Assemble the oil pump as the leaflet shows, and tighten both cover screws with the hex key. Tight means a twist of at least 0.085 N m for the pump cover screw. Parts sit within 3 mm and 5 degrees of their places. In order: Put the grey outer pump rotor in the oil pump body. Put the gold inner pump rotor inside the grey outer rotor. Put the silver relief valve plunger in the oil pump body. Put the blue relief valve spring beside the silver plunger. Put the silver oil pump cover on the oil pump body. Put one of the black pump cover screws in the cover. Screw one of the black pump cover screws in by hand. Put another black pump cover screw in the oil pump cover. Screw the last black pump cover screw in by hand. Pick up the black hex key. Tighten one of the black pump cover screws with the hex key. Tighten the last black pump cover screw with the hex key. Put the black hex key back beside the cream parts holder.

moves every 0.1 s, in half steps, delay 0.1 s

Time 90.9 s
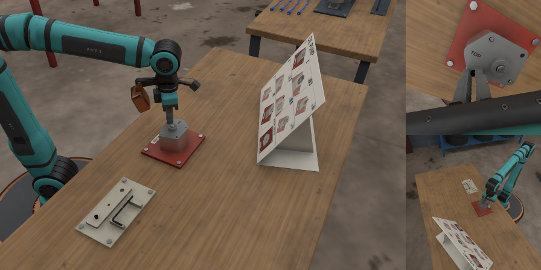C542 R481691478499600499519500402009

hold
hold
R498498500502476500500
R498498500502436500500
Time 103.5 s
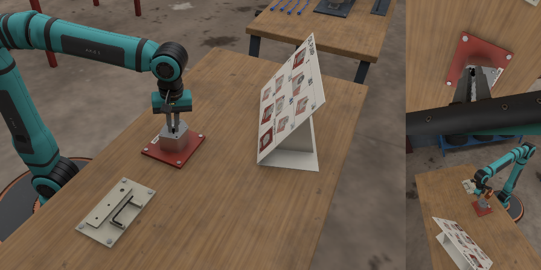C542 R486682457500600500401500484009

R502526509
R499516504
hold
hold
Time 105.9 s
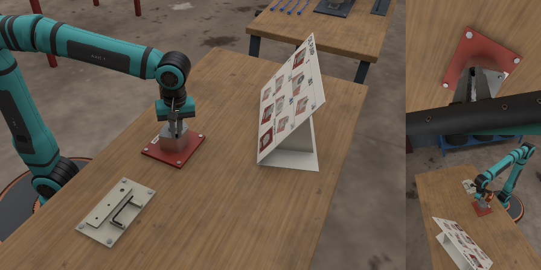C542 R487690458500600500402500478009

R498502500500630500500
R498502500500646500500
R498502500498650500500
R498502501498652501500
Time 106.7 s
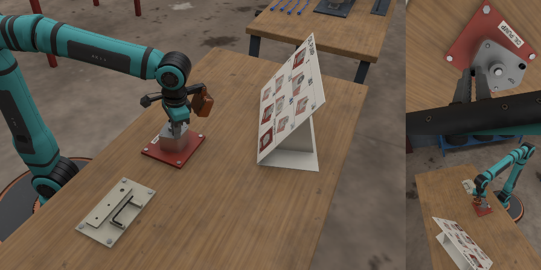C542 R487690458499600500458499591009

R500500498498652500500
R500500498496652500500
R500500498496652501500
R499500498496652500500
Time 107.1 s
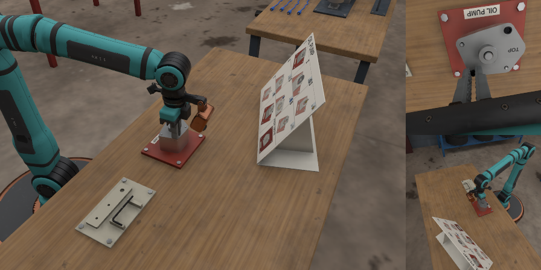C542 R487690458499600501537499593009

R499500498497652499500
R499500499497652500500
R499500497497652501500
R499500497497652501500
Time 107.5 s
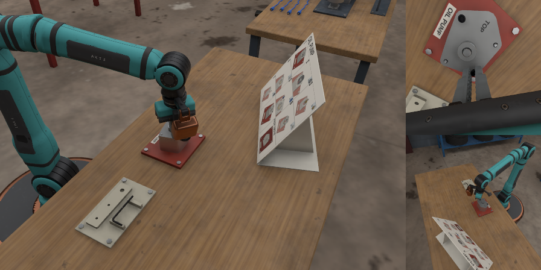C542 R487690459500600501596500527008

R498500498498652500500
R498500498498652500500
R497500497498652500500
R498500496498652501500
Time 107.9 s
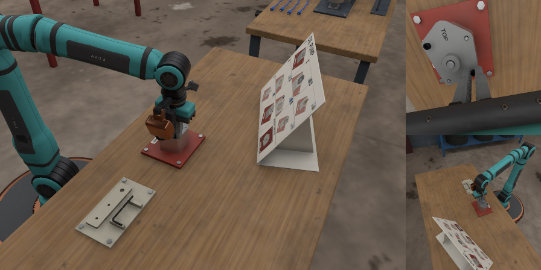C542 R487690459500600500586500448008

R498500497498652501500
R497500497499646502500
R497500498499608502500
hold
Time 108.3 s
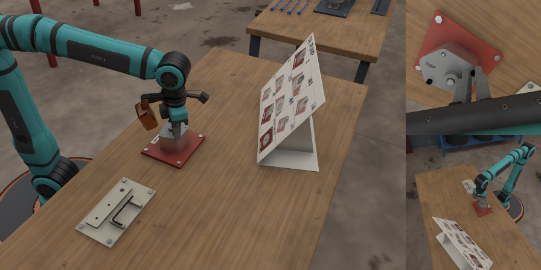C542 R488690458500600500522500403008

R498500498500526500500
hold
hold
hold
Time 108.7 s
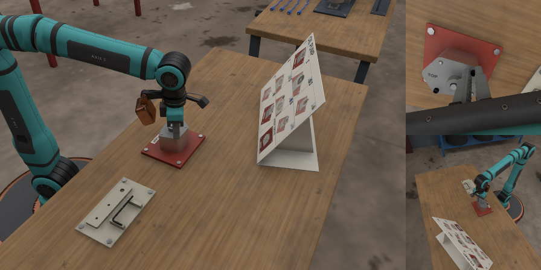C542 R488690458500600500504500400008

R498500498498500500510
R498500498498500500509
hold
hold
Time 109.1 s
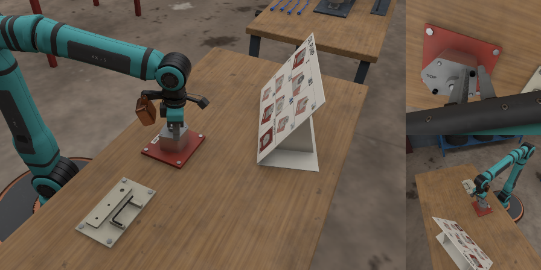C542 R488690458500600500504500400017

R496496502500476500500
R496496500500432500500
R498496500500388500500
R498498500500360500500
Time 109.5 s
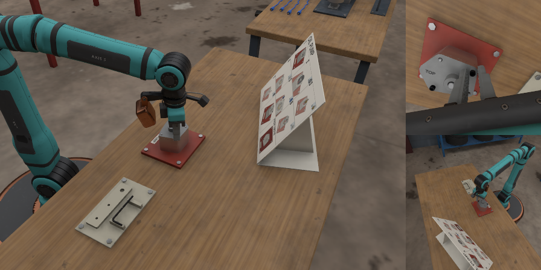C542 R487690458499600500521500402017

R497498501502350501500
R497498501503346499500
R497498500501346498500
R498498501502346499500
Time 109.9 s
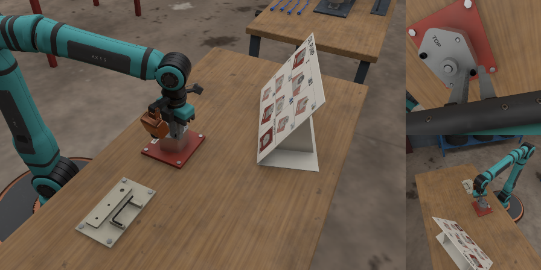C542 R487690458499600500585501447017

R498498501499346498500
R498498500500346500500
R498498500500346498500
R498498500502346500500
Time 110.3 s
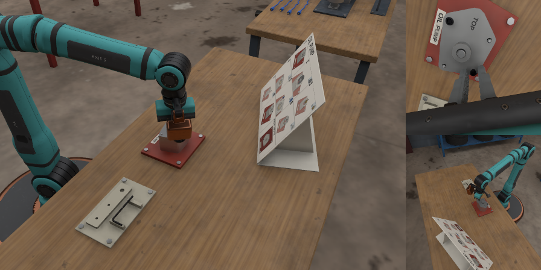C542 R487690458499600500596501528017

R497498501503346499500
R497498501501346498500
R497498500501346499500
R497496499502346499500
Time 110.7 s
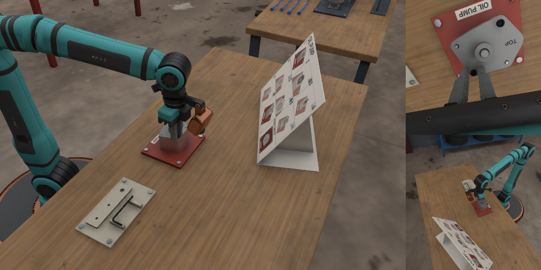C542 R488690458499600500553500585017

R498496501500346500500
R498498500500346500500
R498498500500346500500
R498498499502346501500
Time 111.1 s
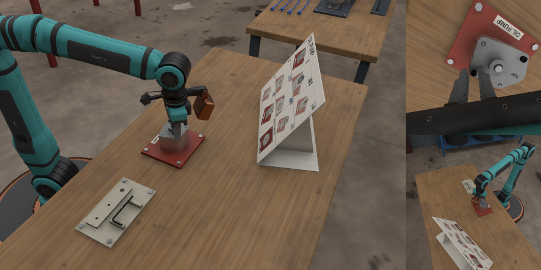C542 R487690458499600500473500596017

R498498499502346501500
R497498500503346500500
R498498501502346499500
R498498501502346499500
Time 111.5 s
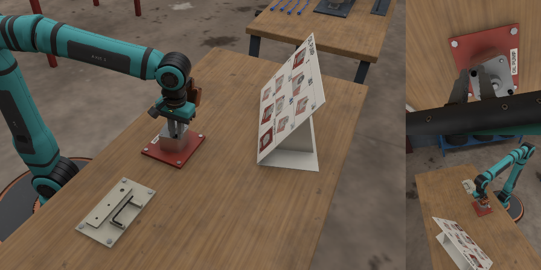C542 R487690458499600500406500535017

R498498501500346500500
R498498500500346500500
R498498500500346500500
R498498499500346500500
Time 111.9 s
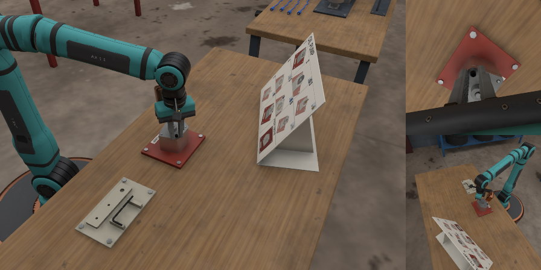C542 R487690458500600500411500454017

R498498499500372500500
R499498501500416500500
hold
hold
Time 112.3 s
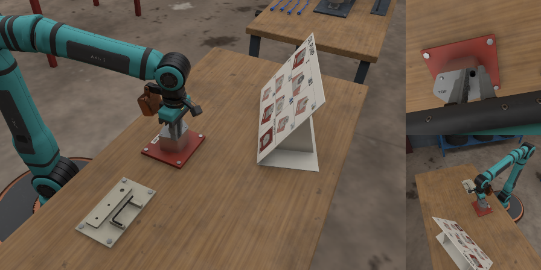C542 R487690458500600500457500410017

hold
hold
R497496499500500500483
hold
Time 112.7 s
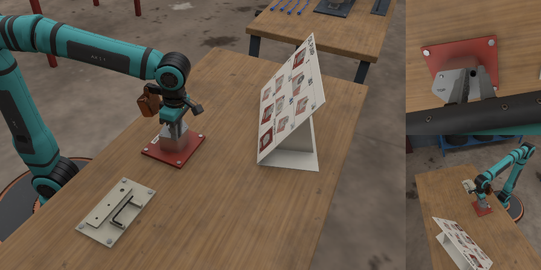C542 R488690458500600500460500409017

hold
hold
R497496499500508500500
R497496499498546501500
R497496499498592501500
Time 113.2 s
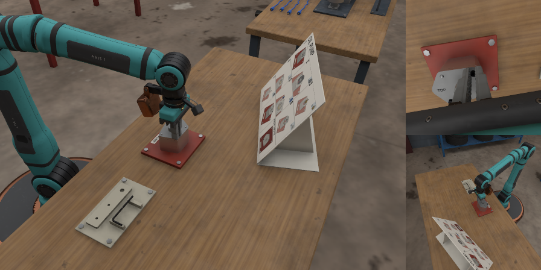C542 R488690458500600500459500409009

R497496499498628501500
R497496499500646500500
R497496500500652500500
R498496499498654499500
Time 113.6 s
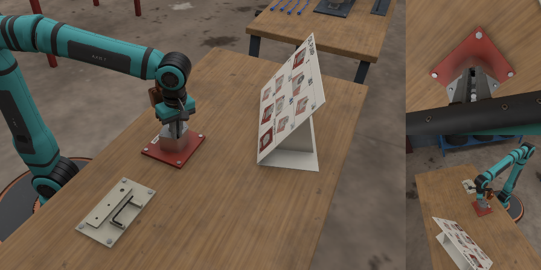C542 R487690458499600500412499453009

R498496499498654499500
R498496500498654500500
R498496500498654498500
R498496499498654499500
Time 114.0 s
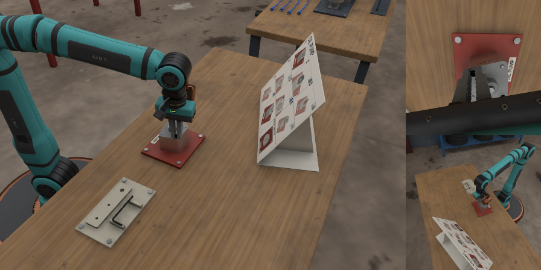C542 R487690458499600500406499534009

R497496499499654498500
R499496498499654498500
R498496499498654499500
R498496499498654499500
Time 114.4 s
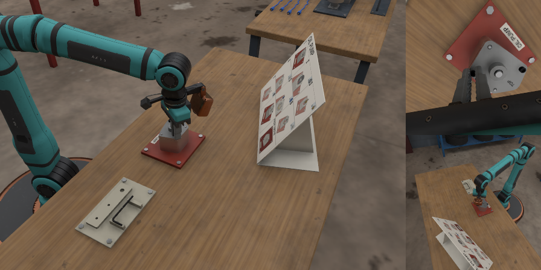C542 R487690458499600500452499588009

R498496499498654499500
R498496498498654500500
R500496498496654501500
R499496498496654501500
